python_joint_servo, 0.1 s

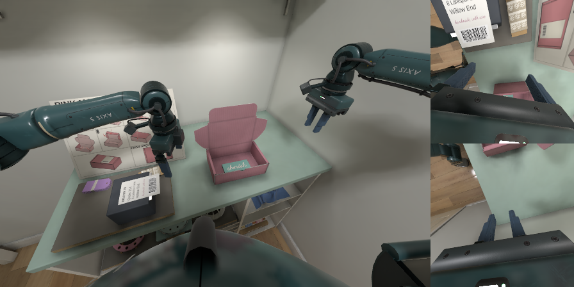R joints 115 58 -113 85 -77 90 -77, 499 -374 201, 0 0 -100, 98 19 0, 30. L joints 87 34 -84 106 -92 95 -26, 432 109 142, 1 0 -100, 99 -15 1, 110. Torso joints 362. Base. Camera 112 -5 496, 73 -5 -68, -7 -100 0
right.servo_j([2.008, 1.005, -1.977, 1.482, -1.340, 1.563, -1.336])
right.gripper.move(0.030)
left.servo_j([1.517, 0.593, -1.467, 1.852, -1.605, 1.655, -0.462])
left.gripper.move(0.110)
torso.move(0.362)
base.move(0.000, 0.000, 0.000)

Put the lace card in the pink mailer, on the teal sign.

right.servo_j([2.009, 1.005, -1.977, 1.483, -1.341, 1.563, -1.336])
left.servo_j([1.515, 0.678, -1.462, 1.865, -1.598, 1.659, -0.772])
